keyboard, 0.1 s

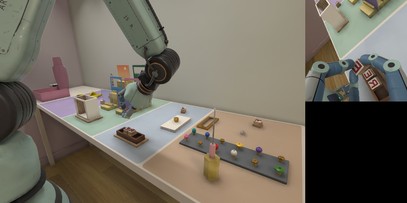R -110 189 548, -54 64 55, 66 72 -19, 18, tips 0 -12 143, 19 6 146, -18 4 145. Base. Camera 301, -2 29 96, 100 6 0

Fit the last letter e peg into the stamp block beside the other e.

> a3 f12 s5 k3 e2 j3 x15
